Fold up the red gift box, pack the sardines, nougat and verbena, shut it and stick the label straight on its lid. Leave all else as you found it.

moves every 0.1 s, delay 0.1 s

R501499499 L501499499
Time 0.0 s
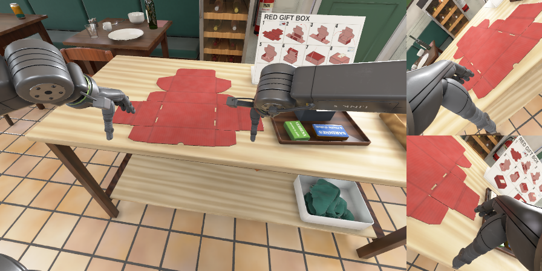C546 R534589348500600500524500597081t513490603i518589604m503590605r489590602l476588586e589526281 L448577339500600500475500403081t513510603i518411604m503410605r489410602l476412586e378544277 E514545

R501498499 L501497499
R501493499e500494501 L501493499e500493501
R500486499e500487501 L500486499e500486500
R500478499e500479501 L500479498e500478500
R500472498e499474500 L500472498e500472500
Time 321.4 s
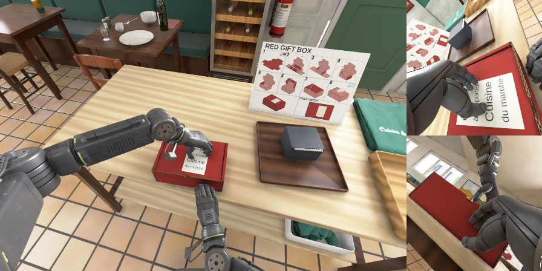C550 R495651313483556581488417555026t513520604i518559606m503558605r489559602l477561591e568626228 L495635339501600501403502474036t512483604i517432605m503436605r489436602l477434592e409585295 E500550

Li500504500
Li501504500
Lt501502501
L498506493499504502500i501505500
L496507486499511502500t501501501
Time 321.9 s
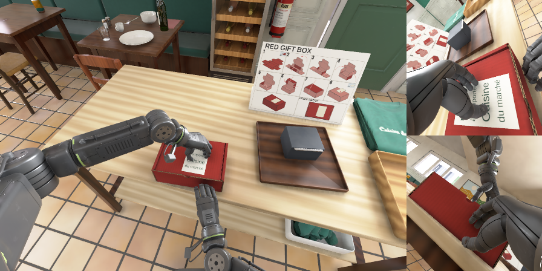C550 R495651313483556581488417555026t513520604i518559606m503558605r489559602l477561591e568626228 L495635338501600501403502474037t512485604i518435605m503436605r489436602l477434592e409585295 E500550

L495507479499517502500
L494507475499520501500m501500501
L494506473499521501500t501500500e495498498
L494506473498521501500t502500500
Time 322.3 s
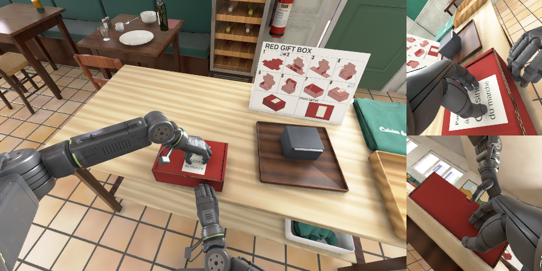C550 R495651313483556581488417555026t513520604i518559606m503558605r489559602l477561591e568626228 L494635332501600501400501494033t509484605i518439605m503438605r489436602l477434592e407585294 E500550

L494506478498518501500t504501500i500499500
L494506485499513501500t505501500
L492505492499508501500i500498500m501498502
L490505498t505502500
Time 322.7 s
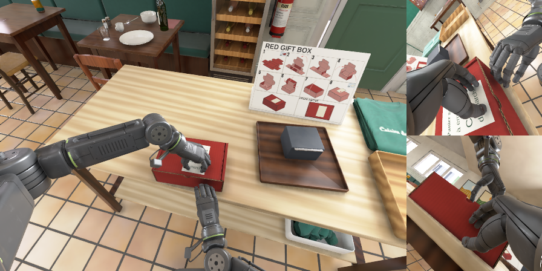C550 R495651313483556581488417555026t513520604i518559606m503558605r489559602l477561591e568626228 L492636327501600501400501509033t511484604i518438605m504438605r489436602l477434592e406584294 E500550

L490505506499501501500i500499500m501498502
L493505514499499501500t500501500
L496506522499497501500t498499500m500501501
L500506528499496501500m499502501
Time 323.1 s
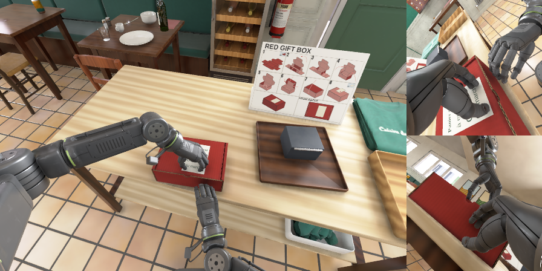C550 R495651313483556581488417555026t513520604i518559606m503558605r489559602l477561591e568626229 L490635330501600500401501511037t515486604i518437605m505434606r489436602l477434592e405584294 E500550

L502506531500496502500t498499500m499502501
L504505531500496502500
L504506531500496502500m499499501
L504506532500496501500t497500500
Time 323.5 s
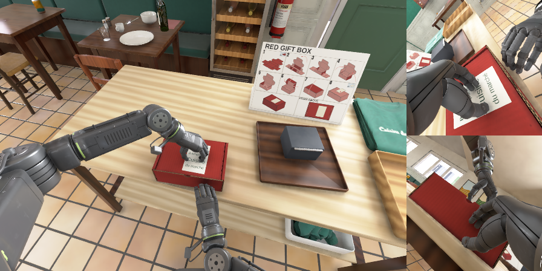C550 R495651313483556581488417555026t513520604i518559606m503558605r489559602l477561591e568626229 L492635340501600500400501506033t515484604i518437605m505440605r489436602l477434592e412584298 E500550

L504506532500496501500t496500500m498496502
L505507532500496501500m498495502
L504507527501496501500t495501500i499498500m498495502
Lm498494502
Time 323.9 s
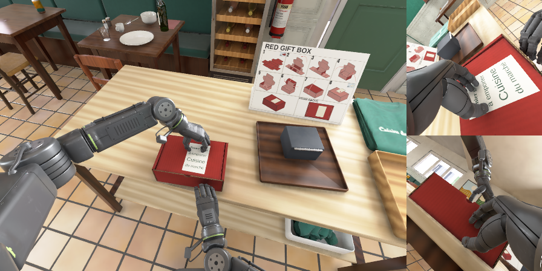C550 R495651313483556581488417555026t513520604i518559606m503558605r489559602l477561591e568626229 L493635348501600500400501503033t514484604i518438605m504440605r489436602l477434592e417583301 E500550

hold
Li499498501m498493503
Lt495500501
Lm499493503
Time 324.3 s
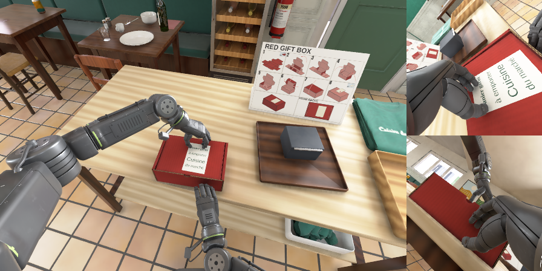C550 R495651313483556581488417554026t513520604i518559606m503558605r489559602l477561591e569626229 L494635351500600500400500501034t513485604i518437605m503439605r489436602l477434592e419583302 E500550

L499508504m499492502
L501508508
L502508511m499492502
L502508511t496501499i500499500
Lm500495501
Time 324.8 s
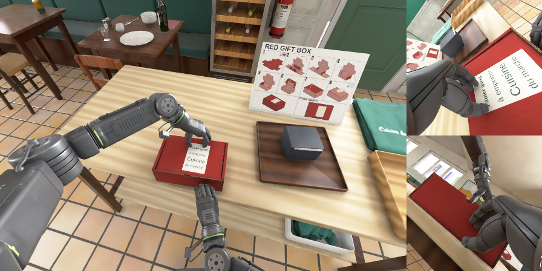C550 R495651313483556581488417554026t513520604i518559606m503558605r489559602l477561591e569626229 L494635352500600500400500501036t514485605i517437606m503436606r489436602l477434592e420583303 E500550

Lt495500499
Lm500496501
hold
L499508502t497499500
R500500499 L499504502t498499500
R499498494 L499496502m499497502e498493502
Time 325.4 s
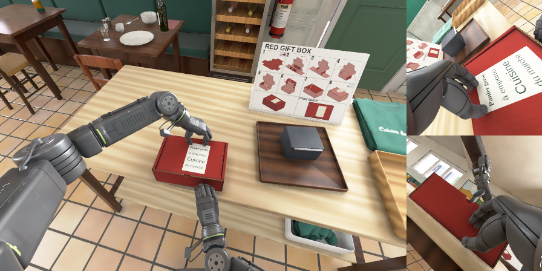C550 R495651313483556581488417555026t513520604i518559606m503558605r489559602l477561591e569626229 L494635354501600501400501501037t512485604i518437605m504435605r489436602l477434592e422583303 E500550

R498497490 L499487502
R498496487 L500479501t500500499i499500500m499499501
R498496487 L500477499t502500500i500501500m500502499
L500483497m501504498
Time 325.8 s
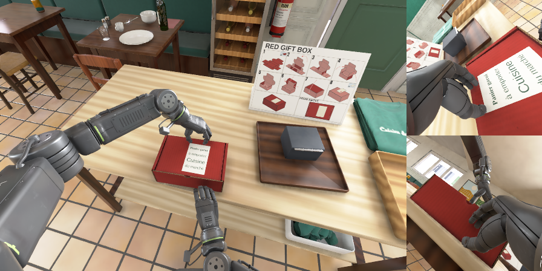C551 R494650310483556581488417555026t513520604i518559606m503558605r489559602l477561591e569626226 L494632353500600500400500501038t510484604i517435606m503433607r489436602l477434592e420581302 E500550

R499498495 L500492498
Lt501500500
R500500499
hold
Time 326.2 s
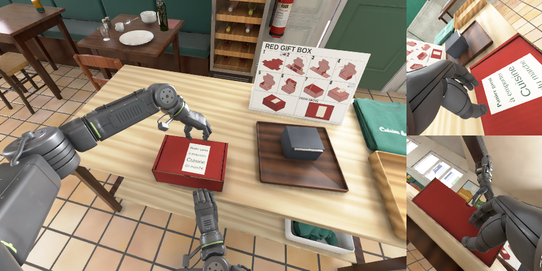C551 R494649308483556581488417555026t513520604i518559606m503558605r489559602l477561591e569625225 L494628353500600500400500501036t512484604i517436606m504436605r489436602l477434592e420579303 E500550

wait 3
R500500499
hold
hold
R515491494500499500500t500494500i500506500m500506500r500506500l500506500 L482491495500493500500t500506500i500495500m500495500r500494500l500494500
R531482490t500489500i500511500m500512500r500512500l500510500 L463483492500487500500t500512500i500489500m500489500r500489500l500489500
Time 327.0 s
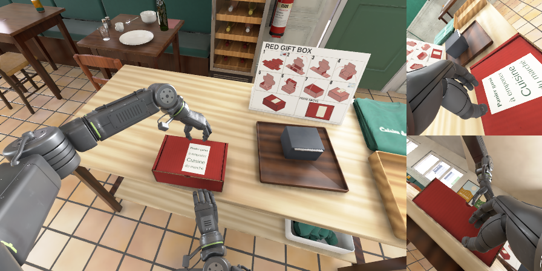C551 R494649308483556581488417555026t513520604i518559606m503558605r489559602l477561591e570625224 L494628353500600500400500501036t512484604i517436606m504436605r489436602l477434592e419579303 E500550

R544475486501498500500t500484500i500516500m500517500r500516500l500515500e548481488 L447477489500482500500t500517500i500484500m500484500r500485500l500486498
R548472486501498500500t500482500i500518500m500518500r500516501l500515498e553477490 L442476487500480499500t500518500i500482500m500482500r500482500l500486496
R550472487501498500500t500481500i500517500m500518501r500518500l500514495e554472493 L440478485500479498500t501516499m500484500r500484500l500489495
R551473489500498500500t500484498i500515498m500515500r500516500l500512494 L439480484501478497500i500491499
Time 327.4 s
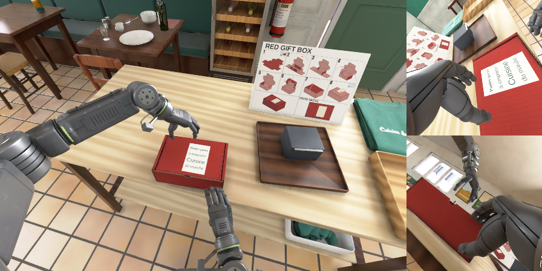C551 R505643304482556581487417554057t513505605i518574606m503575605r489574602l477576591e581620221 L480623351500600501401500484067t512500605i517420606m504421605r489421602l477420590e405576297 E500550

R551473492501498500500 L437484481502477496500i500496499r500495500l500495497
R551474493501498500500l499506497 L435487478502476495500m500498500
R552474496t500498500 L434490475503476493500e450481438
R553475497501499500500 L434492473504475492500e455476434
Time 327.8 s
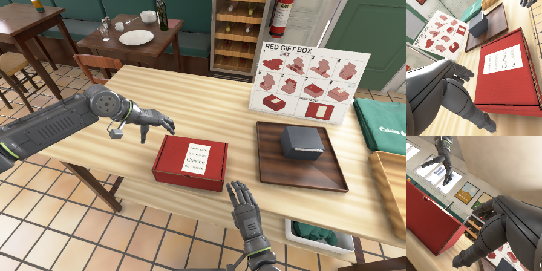C551 R521635301479556580486417554081t513490603i518586605m503589605r489590602l477586587e598609219 L460617346504600503409505460081t513510603i518411604m504411605r489410602l477414587e387572282 E500550

R553476498500499500500 L434494472504475492500
R550477498501498500500i500503499 L437494473504476493500
R536483499 L455496480503483495500
L475497488
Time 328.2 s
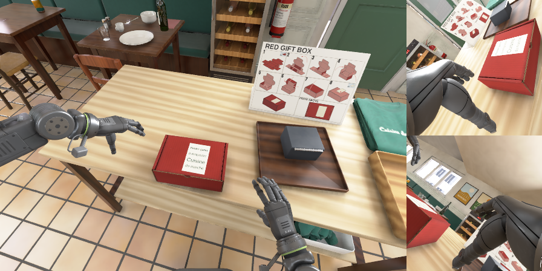C550 R538627300478556580485417554081t513489603i518586605m503589605r489590602l476588586e614592222 L439615338511599510424515436081t513510603i518411604m503410605r489410602l477414587e373564261 E500550

hold
R503499500500501500500 L498500499
hold
hold
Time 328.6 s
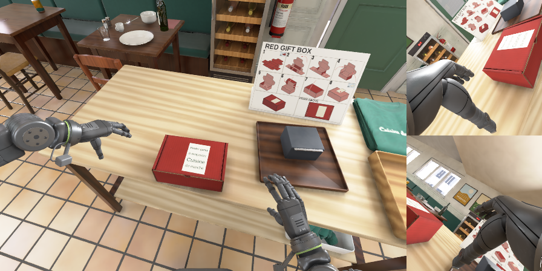C550 R543624300477556580484417553081t513489603i518588605m503589605r489590602l476588586e618586223 L432614336512598513430518431081t513510603i518411604m503410605r489410602l477414587e371560254 E500550

hold
hold
hold
hold
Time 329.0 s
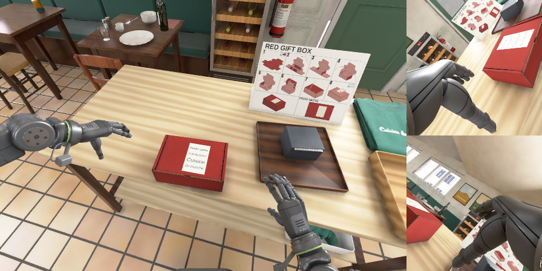C550 R543624300478556580485417554081t513489603i518588605m503589605r489590602l476588586e618586223 L432614336512598512430517431081t513510603i518411604m503410605r489410602l477414587e371561254 E500550

hold
hold
hold
hold
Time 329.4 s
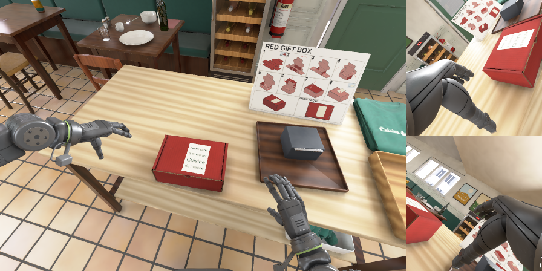C550 R543624300478556580485417554081t513489603i518588604m503589605r489590602l476588586e618586223 L432614336512599512430517431081t513510603i518411604m503410605r489410602l477414587e371561254 E500550

done
